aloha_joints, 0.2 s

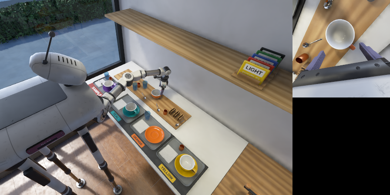R joints -24 97 106 47 77 92 19, 904 42 119, -11 9 -99, 64 77 0, 110. Torso joints 635. Base. Camera 87 -672 1123, 46 52 -72, 76 -65 1
[-0.424, 1.695, 1.842, 0.817, 1.341, 1.600, 0.330, 1.00, 0.635, 0.000, 0.000, 0.000]

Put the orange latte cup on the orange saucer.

[-0.568, 1.714, 1.816, 1.019, 1.330, 1.509, 0.157, 1.00, 0.635, 0.000, 0.000, 0.000]
